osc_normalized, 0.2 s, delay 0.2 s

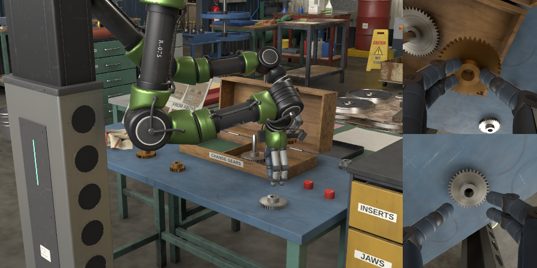R 348 -305 83, -1 -2 -100, -58 -82 2, 41, tips 0 -29 145, 12 29 146, -12 28 147. L 592 -162 125, 0 2 -100, 20 -98 -2, 21, tips 0 19 144, 12 -18 147, -12 -20 147. Base. Camera -733 -1085 600, 69 67 -29, 69 -72 -1

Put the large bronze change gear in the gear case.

[0.000, 0.000, 0.000, 0.000, 0.000, 0.000, 0.35, 0.000, 0.000, 0.000, 0.000, 0.000, 0.000, 0.000, 0.000, 0.000, 0.000, 0.005, -0.184, 0.000, 0.000, 0.000, 0.90, 0.000, 0.000, 0.000, 0.000, 0.000, 0.000, 0.000, 0.000, 0.000, 0.000, 0.000, 0.000]
